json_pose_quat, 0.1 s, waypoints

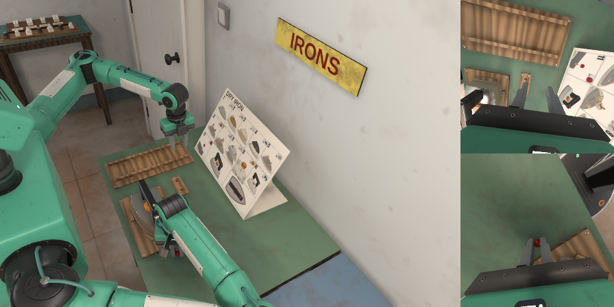R 381 -103 23, 1 0 -100, -87 50 0, 13. L 549 231 139, 0 1 -100, 100 -2 0, 39. Base. Camera 201 -642 936, 41 62 -67, 85 -52 4
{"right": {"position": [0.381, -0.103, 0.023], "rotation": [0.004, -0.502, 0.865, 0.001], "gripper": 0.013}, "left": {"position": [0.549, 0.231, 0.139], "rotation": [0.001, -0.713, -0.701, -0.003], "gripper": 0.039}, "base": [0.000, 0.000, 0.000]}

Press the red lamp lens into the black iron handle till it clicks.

{"right": {"position": [0.381, -0.101, 0.045], "rotation": [0.003, -0.502, 0.865, 0.000], "gripper": 0.007}, "left": {"position": [0.548, 0.232, 0.139], "rotation": [0.003, -0.710, -0.704, -0.006]}}
